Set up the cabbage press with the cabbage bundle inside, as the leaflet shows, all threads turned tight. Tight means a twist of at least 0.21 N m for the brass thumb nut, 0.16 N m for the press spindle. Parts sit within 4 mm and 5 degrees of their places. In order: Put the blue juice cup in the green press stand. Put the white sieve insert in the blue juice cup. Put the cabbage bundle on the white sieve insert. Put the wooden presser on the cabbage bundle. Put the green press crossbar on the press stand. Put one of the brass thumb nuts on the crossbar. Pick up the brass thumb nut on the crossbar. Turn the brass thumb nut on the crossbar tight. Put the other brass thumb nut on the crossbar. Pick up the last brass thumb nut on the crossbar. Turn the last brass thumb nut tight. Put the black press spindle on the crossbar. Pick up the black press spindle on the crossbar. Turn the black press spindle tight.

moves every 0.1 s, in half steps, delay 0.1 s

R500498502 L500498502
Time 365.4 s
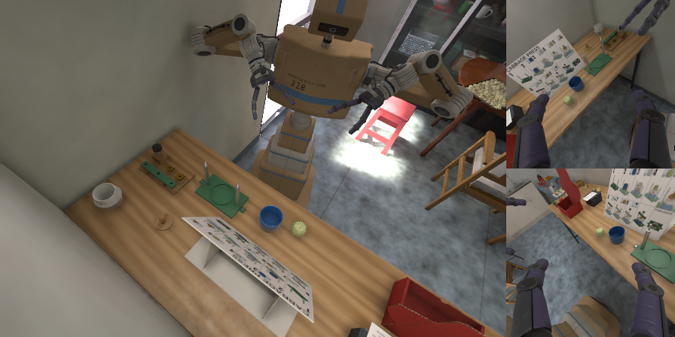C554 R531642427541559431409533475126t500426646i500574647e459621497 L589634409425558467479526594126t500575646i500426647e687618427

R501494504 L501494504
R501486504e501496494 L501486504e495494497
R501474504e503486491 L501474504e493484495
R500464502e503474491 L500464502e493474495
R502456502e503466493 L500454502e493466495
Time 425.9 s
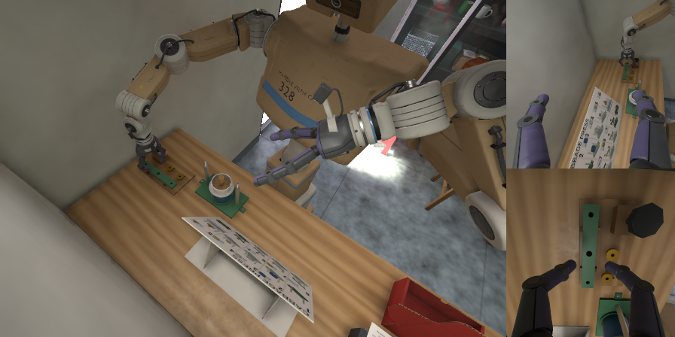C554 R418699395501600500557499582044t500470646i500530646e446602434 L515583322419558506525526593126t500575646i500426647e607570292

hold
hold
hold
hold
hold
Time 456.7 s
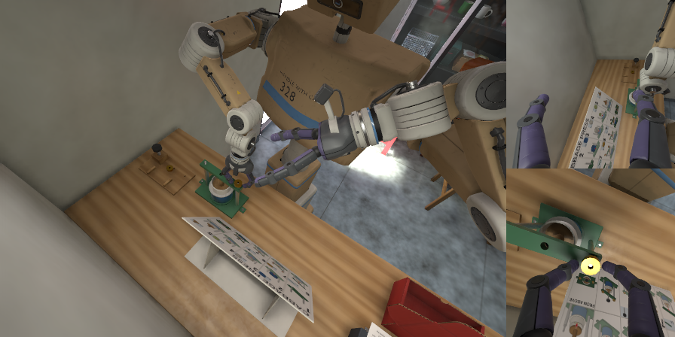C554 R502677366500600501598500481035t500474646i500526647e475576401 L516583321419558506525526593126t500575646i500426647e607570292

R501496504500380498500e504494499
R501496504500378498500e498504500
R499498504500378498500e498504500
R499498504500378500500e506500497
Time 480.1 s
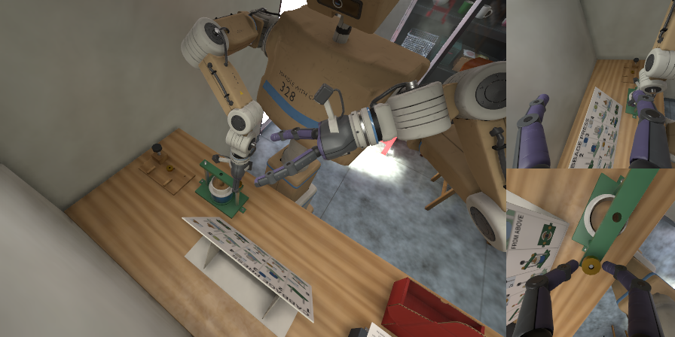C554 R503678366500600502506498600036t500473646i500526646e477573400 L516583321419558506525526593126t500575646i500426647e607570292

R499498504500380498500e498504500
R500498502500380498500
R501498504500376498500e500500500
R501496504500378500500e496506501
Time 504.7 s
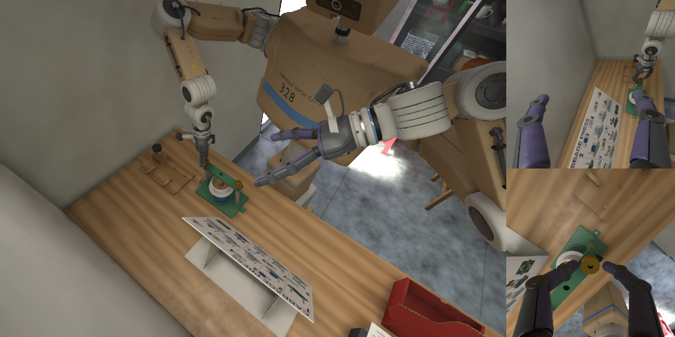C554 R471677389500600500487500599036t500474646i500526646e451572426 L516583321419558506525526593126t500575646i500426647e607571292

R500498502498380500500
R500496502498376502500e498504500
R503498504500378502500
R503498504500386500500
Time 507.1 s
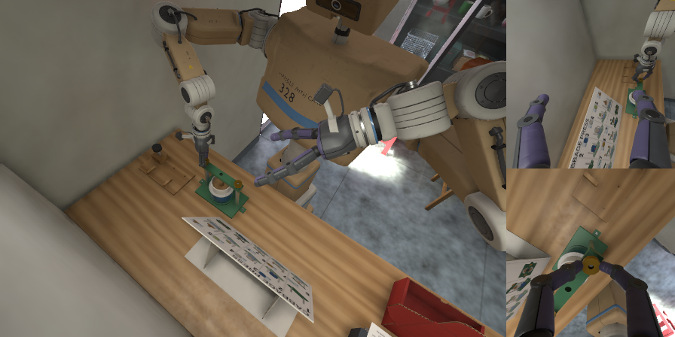C554 R470677388500600500513500599023t500481645i500520646e448579429 L516583321419558506525526593126t500575646i500426647e607571292

R502498502500622500500
R502498502500622500500
R502498502500620500500
R502498502500620500500
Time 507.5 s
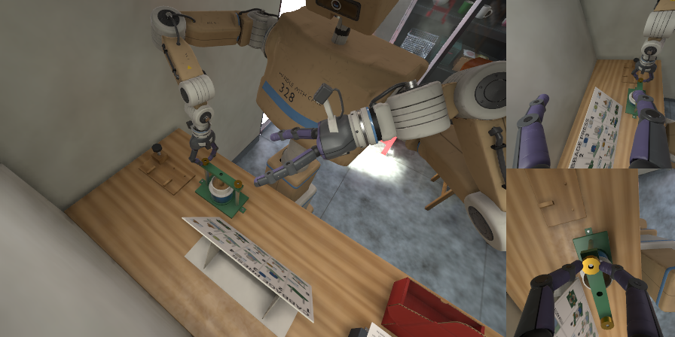C554 R470677388500600499584500554023t500481645i500520646e447582430 L516583321419558506525526593126t500575646i500426647e607571292

R502498502500620498500e500510500
R502496502500620498500t500519492i500472487e502494498
R502498502500622500500
R502498502500620500500e498506500
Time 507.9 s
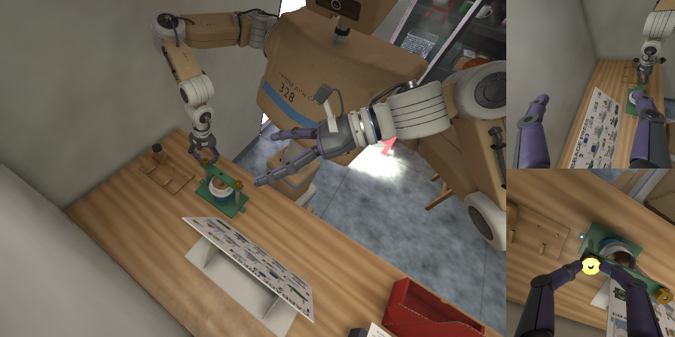C554 R470677389500600499596500471022t500481645i500520646e447583430 L516583322419558506525526593126t500575646i500426647e607570292

R502496502500620498500e500496500
R502498502500618498500
R502498502500622500500e498504500
R502498502500620500500e503500495
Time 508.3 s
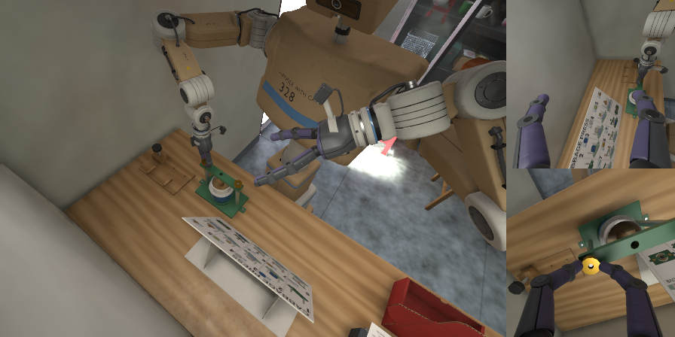C554 R471677389500600500540500409022t500481645i500520646e447584430 L516583321419558506525526593126t500575646i500426647e607570292

R500498502500622500500e502498498
R500496502500612500500
R500496502498572500500
R500498502
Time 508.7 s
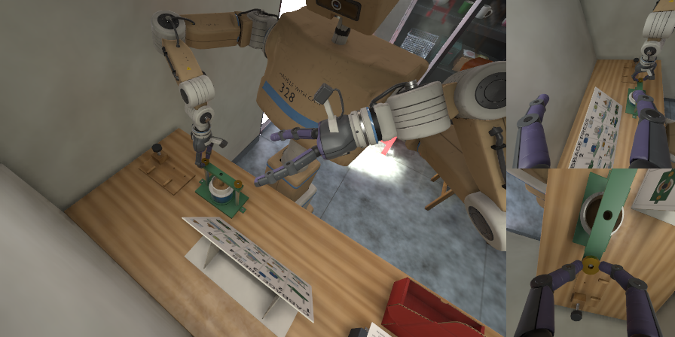C554 R471677389500600500458500409023t500481645i500520646e447584430 L516583321419558506525526593126t500575646i500426647e607571292

Rt500517493i500476490
R500498502500500500500t500514494i500479492
Rt500513495i500481493
Rt500507498i500489497
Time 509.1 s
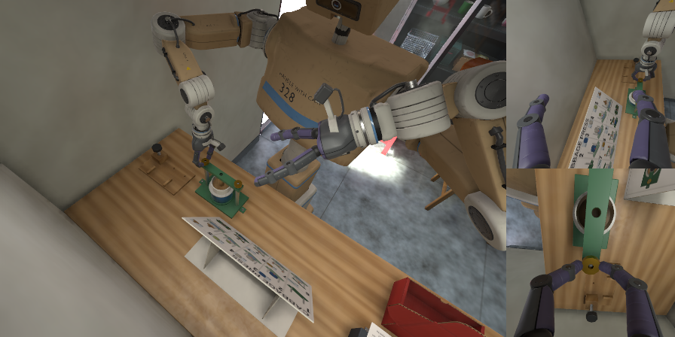C554 R471677388500600500447500415023t500480645i500520646e447585430 L516583321419558506525526593126t500575646i500426647e607571292

Rt500503499i500496499
Rt500499500i500501500
R500498502t500498500i500503500
Rt500497500i500503500
Ri500503500
Ri500501500
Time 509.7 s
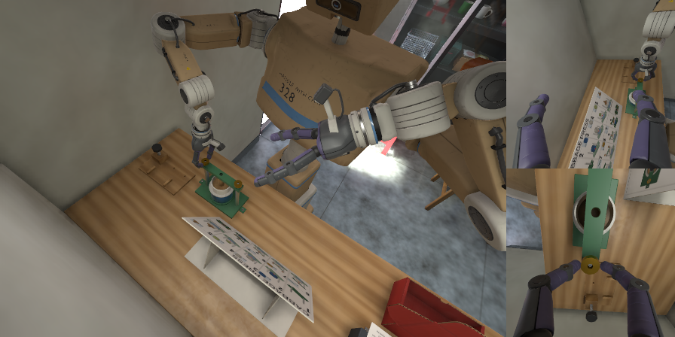C554 R470677388500600500448500415030t500476646i500523646e447585430 L516583321419558506525526593126t500575646i500426647e607571292

Rt500499500i500501500
R503498504500492500500t500498500i500501500
R503498504500452500500i500502500e503490495
R502496502500408500500
R500496502500384500500
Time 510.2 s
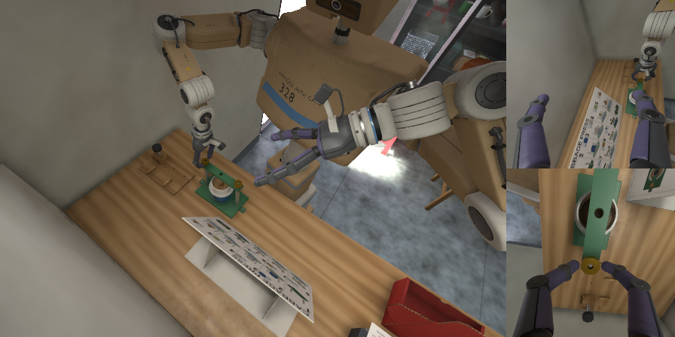C554 R471677388500600500459500409034t500474646i500525646e447584430 L516583321419558506525526593126t500575646i500426647e607571292

R500498502500378500500e503482495
R501498504500378500500
R500496502500378500500
R503498504500376500500e509482490
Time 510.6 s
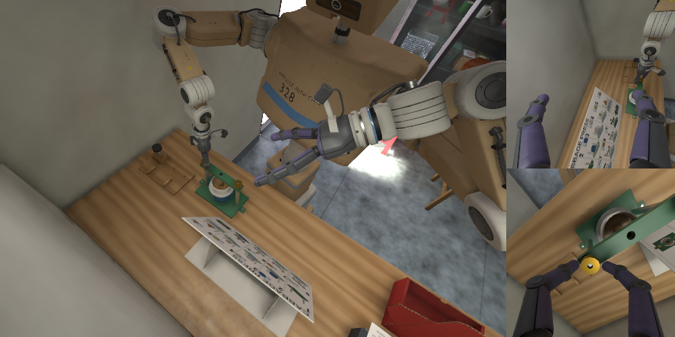C554 R470677388500600500541500409035t500474646i500526646e448581429 L516583321419558506525526593126t500575646i500426647e607570292

R500498502498376500500
R501498504500378500500
R501496504500380502500
R502498502498380502500e509482490
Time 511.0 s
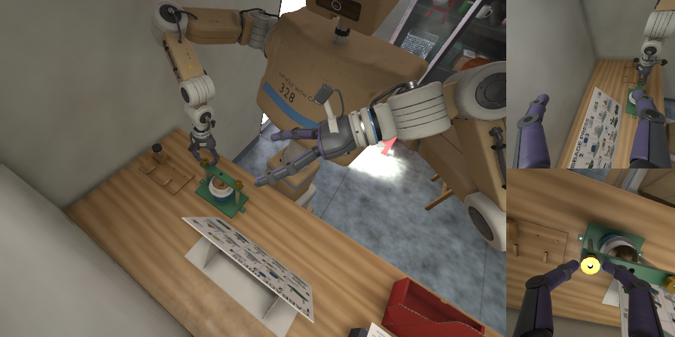C554 R470677388500600500596499474035t500474646i500526646e449577428 L516583321419558506525526593126t500575646i500426647e607571292

R500498502498376500500
R500498502500378500500
R500496502500378502500
R500496502500376502500
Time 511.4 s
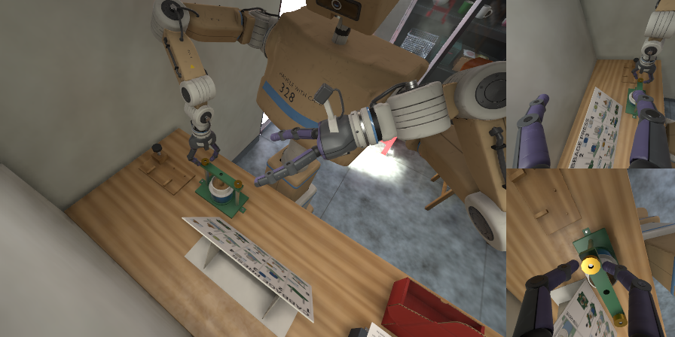C554 R471677388500600500583500556035t500474646i500526646e450574427 L516583321419558506525526593126t500575646i500426647e607571292

R501498504500378500500e502498498
R501498504500380500500
R501498504500380500500e498506500
R502496502498376500500
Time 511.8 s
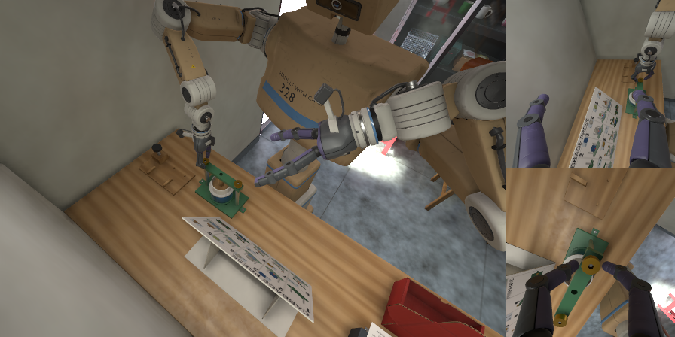C554 R470677388500600500510500599035t500474646i500526646e451572426 L516583321419558506525526593126t500575646i500426647e607571292

R502498502498378500500e498508500
R500498502500380502500
R501498504500378502500
R500498502500380500500e496506503
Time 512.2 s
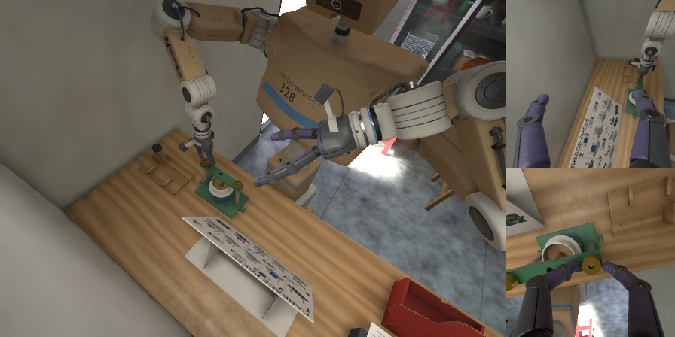C554 R471677388500600500430500571035t500474646i500526646e451572426 L516583321419558506525526593126t500575646i500426647e607570292

R500498502500386500500
R501498504500426500500
hold
hold
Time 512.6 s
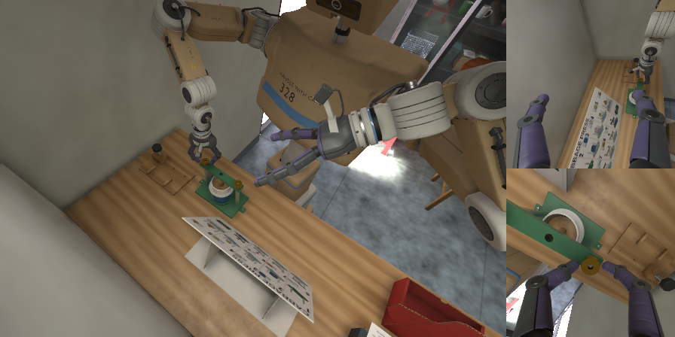C554 R471677388500600500400500505035t500474646i500526646e451572426 L516583321419558506525526593126t500575646i500426647e607571292

R500498502500500500500
hold
hold
R503498504498480500500t500504500i500496500
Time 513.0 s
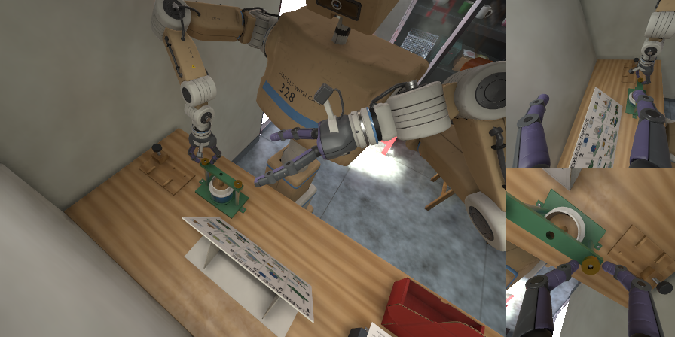C554 R471677388500600500400500503035t500474646i500526646e451572426 L516583321419558506525526593126t500575646i500426647e607570292

R503496504498464500500
R501496504500472500500t500504500i500496500
Rt500504500i500496500
R500498502500498500500i500496500
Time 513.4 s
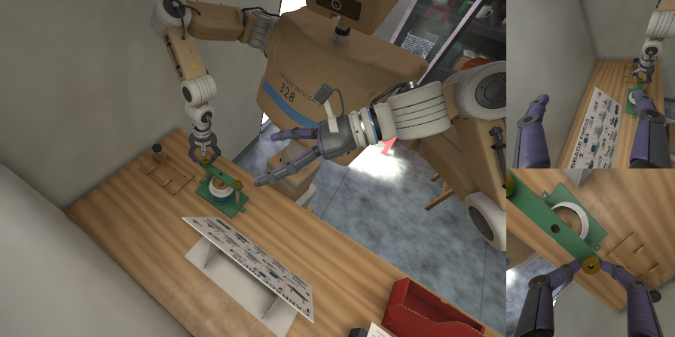C554 R471677388500600500401500486027t500478646i500522646e451571426 L516583321419558506525526593126t500575646i500426647e607570292

R502498502500506500500t500505499i500492498
R502498502500546500500t500513495i500481493
R502498502500588500500t500520491i500471486
R500498502500610500500t500517492i500473487
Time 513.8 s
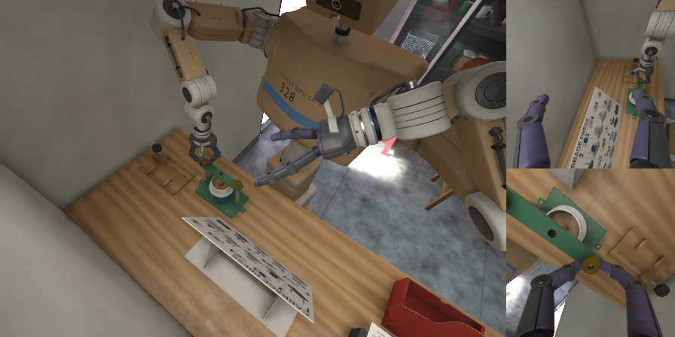C554 R471677388500600500400500507023t500481645i500520646e451572426 L516583321419558506525526593126t500575646i500426647e607570292

R501498504500616500500t500517493i500473488e493516505
R501498504500618500500
R503498504500618500500t500518493i500472488
R503498504498618500500
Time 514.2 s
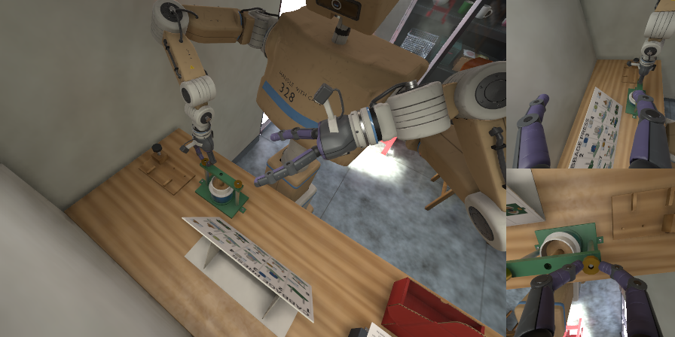C554 R471677388500600500437500578022t500481645i500520646e450576427 L516583321419558506525526593126t500575646i500426647e607570292

R503498504498616500500e495514505
R503498504500618498500
R502498502500618498500t500517493i500474489
R502498502500618500500i500475489
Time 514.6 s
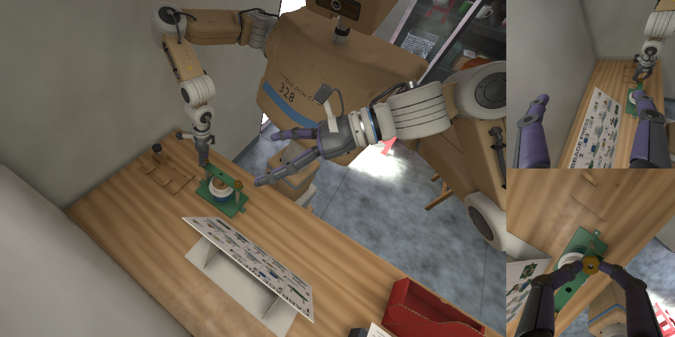C554 R470677388500600499515501599022t500481645i500519646e448579429 L516583321419558506525526593126t500575646i500426647e607571292

R502498502500616500500t500516494i500476490
R502498502500614498500e500512500
R502498502500614498500
R502498502500616500500i500477491
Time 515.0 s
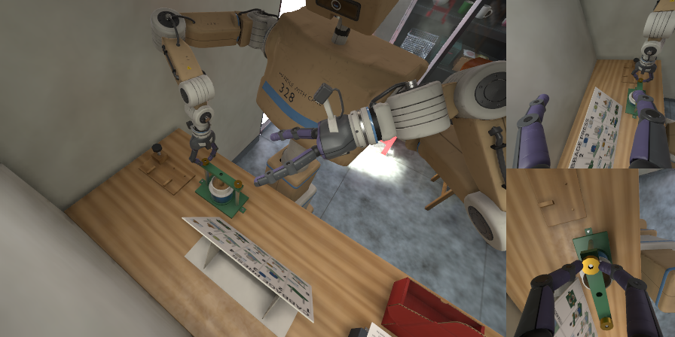C554 R470677388500600499583500556022t500481645i500519646e447582430 L516583322419558506525526593126t500575646i500426647e607571292

R502498502500618500500e498512500
R502498502500618500500t500515494e500498498
R502498502500616498500i500478491
R502498502500616498500e500504500
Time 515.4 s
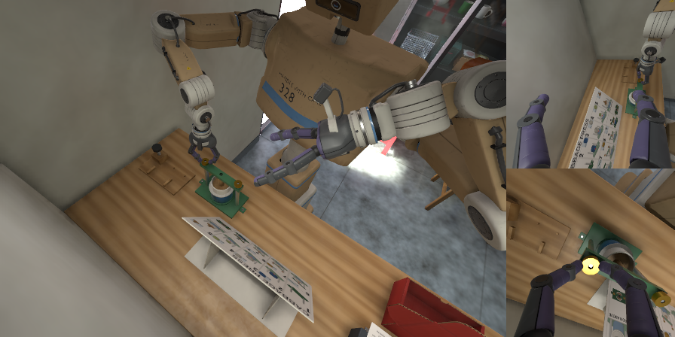C554 R470677389500600499597500475022t500481645i500519646e447584430 L516583322419558506525526593126t500575646i500426647e606571292

R502498502500616500500e501494496
R502498502500618500500
R502498502500616500500e498506500
R502498502500618498500e500500500
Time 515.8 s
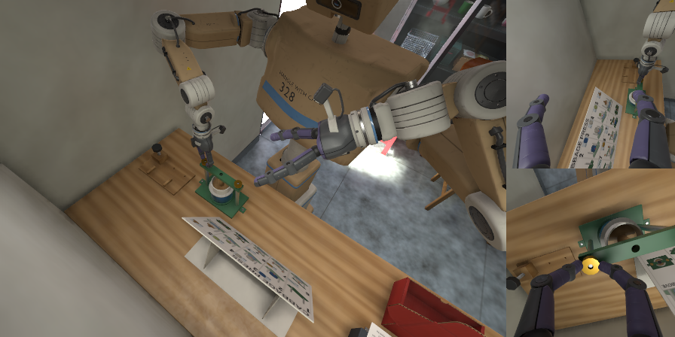C554 R471677389500600500548500412022t500481645i500519646e447584430 L516583321419558506525526593126t500575646i500426647e607570292

R502498502500618498500e500496500
R500498502500616500500
R500498502500608500500
R500498502500572500500
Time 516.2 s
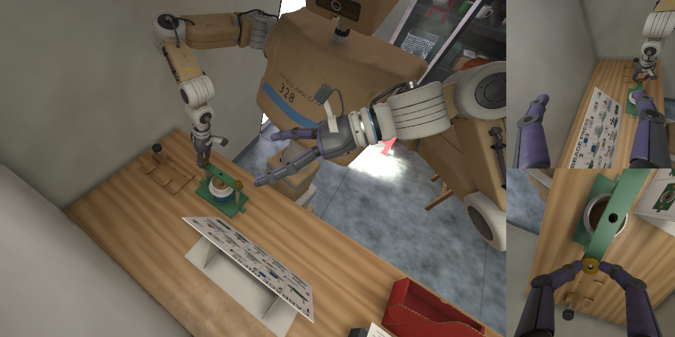C554 R471677388500600500467500406022t500481645i500519646e447584430 L516583321419558506525526593126t500575646i500426647e606571292

R502498502500528500500
hold
hold
Rt500511496i500484494
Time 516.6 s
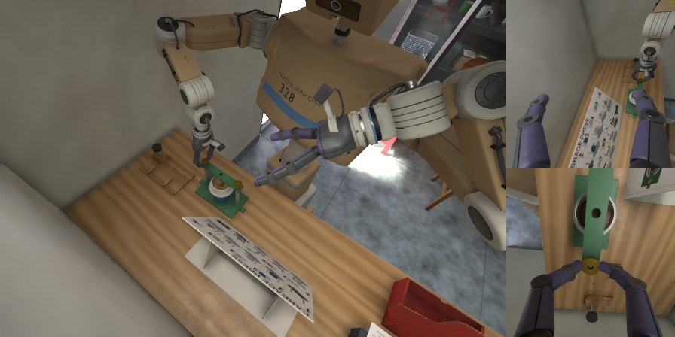C554 R471677388500600500448500415022t500481645i500519646e447586430 L516583321419558506525526593126t500575646i500426647e606571292

Rt500504499i500494499
Rt500499500i500501500
Rt500497500i500503500
Rt500496500i500504500
hold
Rt500497500
Ri500502500
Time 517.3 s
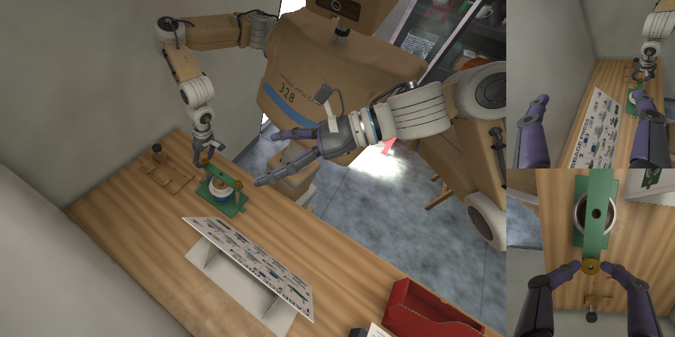C554 R471677388500600500448500415031t500476646i500524646e447586430 L516583321419558506525526593126t500575646i500426647e606571292

R501498504498492500500t500498500i500502500
R501498504498452500500e500488500
R501498504500408500500
R500496502500384500500
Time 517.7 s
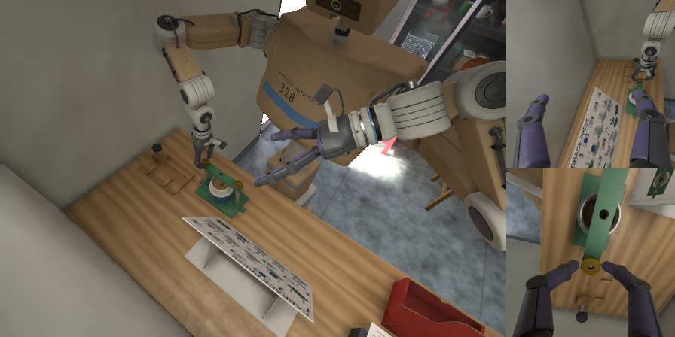C554 R471677388500600499468499405035t500474646i500525646e447585431 L516583321419558506525526593126t500575646i500426647e607571292

R500498502500378500500
R500498502500376500500e505480493
R502498502500378502500
R502496502500376502500
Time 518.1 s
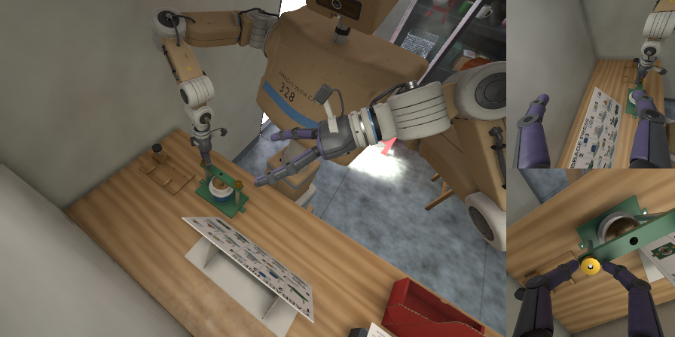C554 R471677388500600500552500415035t500474646i500526646e447582430 L516583321419558506525526593126t500575646i500426647e607570292

R503498504500380500500
R501498504500378500500e505482495
R500498502500378500500
R500496502500376500500
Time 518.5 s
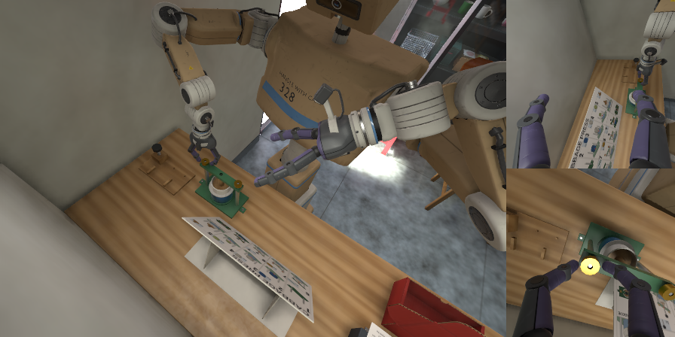C554 R471677388500600500599500483035t500474646i500526646e448578428 L516583321419558506525526593126t500575646i500426647e607570292

R500496502500376500500
R501498504498378500500e509482492
R503498504498378500500
R503498504500376500500
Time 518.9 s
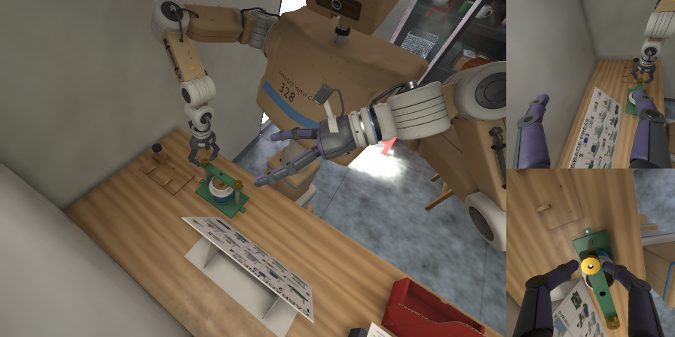C554 R471677388500600500576500565035t500474646i500526646e450575427 L516583321419558506525526593126t500575646i500426647e607570292

R500496502500378502500e503498495
R500496502498376502500
R500498502500380500500e500500500
R501498504500376500500e500500500
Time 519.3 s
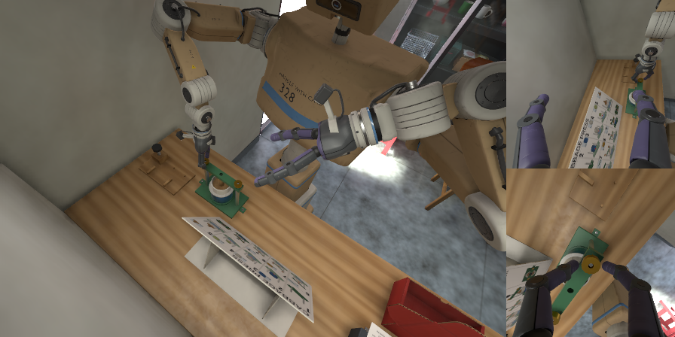C554 R471677388500600499498501600035t500474646i500526646e451573426 L516583321419558506525526593126t500575646i500426647e607571292

R500498502500380500500
R500498502498378500500e498506500
R500498502498378500500
R501498504500378500500e500500500
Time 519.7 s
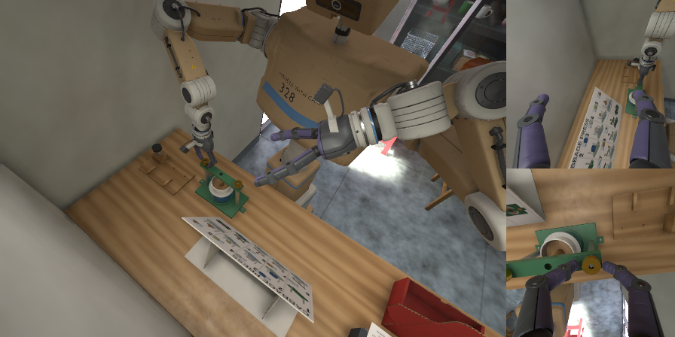C554 R471677388500600499423501563035t500474646i500526646e451573426 L516583321419558506525526593126t500575646i500426647e607571292

R501498504500384502500e500506498
R500496502500426502500
R500496502500470500500
hold
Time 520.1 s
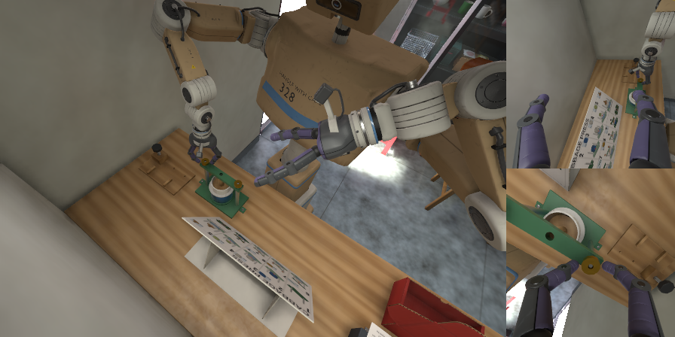C554 R471677388500600500400500503035t500474646i500526646e451573426 L516583321419558506525526593126t500575646i500426647e607570292

hold
R501498504500490500500t500504500i500495500
R501498504500482500500
R500498502498484500500t500504500
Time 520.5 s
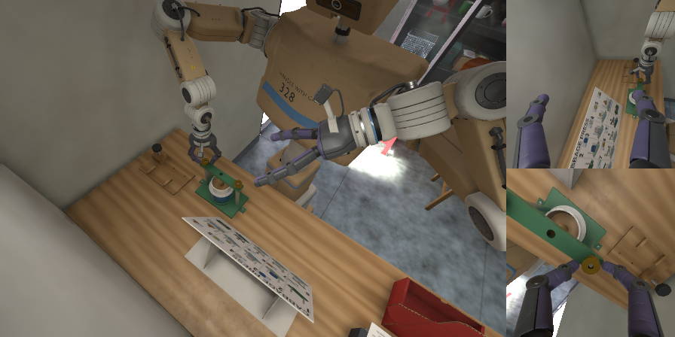C554 R471677389500600500400500497032t500476646i500524646e451573426 L516583321419558506525526593126t500575646i500426647e607571292

Rt500504500i500496500
Rt500502500i500496499
R503498504500508500500t500510497i500485495
R503498504500546500500t500517493i500474489
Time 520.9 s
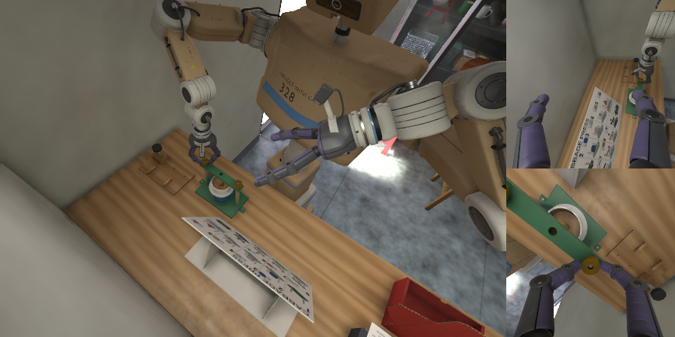C554 R471677388500600499400500493025t500479646i500521646e451573426 L516583321419558506525526593126t500575646i500426647e607570292

R503498504500588500500t500519492i500471487
R501498504500610500500
R500496502500616498500t500517493i500473488
R502496502500616498500i500475489
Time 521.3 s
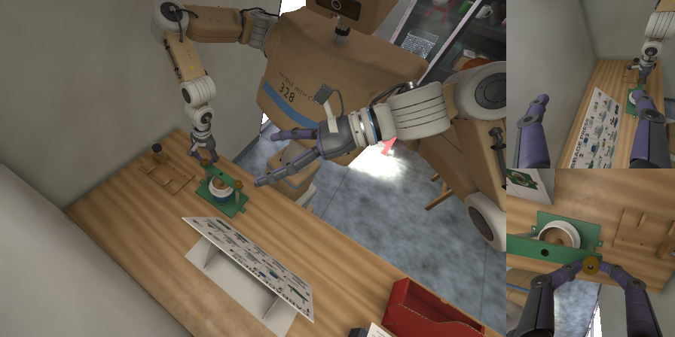C554 R470677388500600500414500551022t500480645i500519646e450575427 L516583321419558506525526593126t500575646i500426647e607570292

R502498502500616500500t500516494i500476490e494516503
R503498504500616500500t500515494
R502496502500614500500i500477490
R502498502500616500500i500477491e496512503
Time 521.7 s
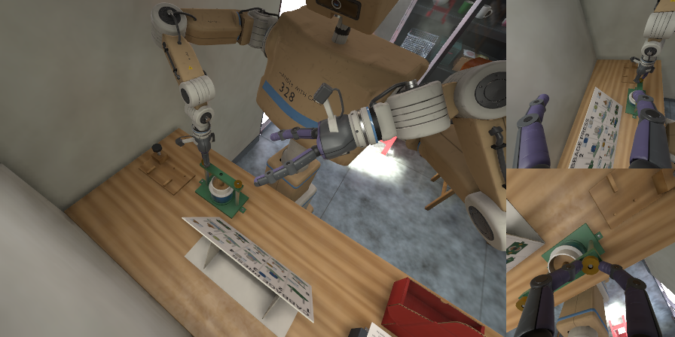C554 R470677388500600499479501598022t500480645i500519646e448579429 L516583321419558506525526593126t500575646i500426647e607570292

R502498502500616500500t500515495i500478491
R502496502500616500500
R502498502500616498500
R502498502500614498500
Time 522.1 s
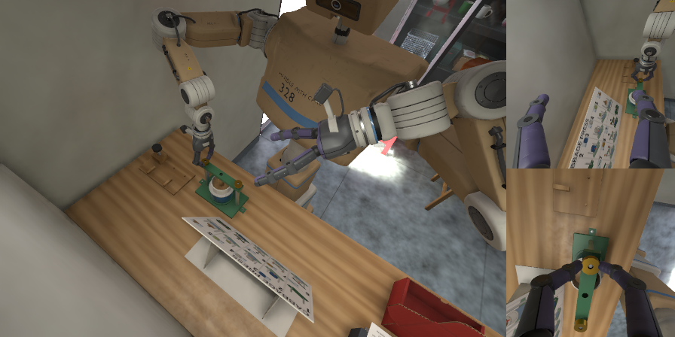C554 R470677389500600500558500582022t500480646i500519646e447582429 L516583322419558506525526593126t500575646i500426647e607571292

R502498502500614500500t500513495i500480492
R502498502500616500500e498506500
R502498502500616500500t500512495i500481493e505492493
R502498502500616500500
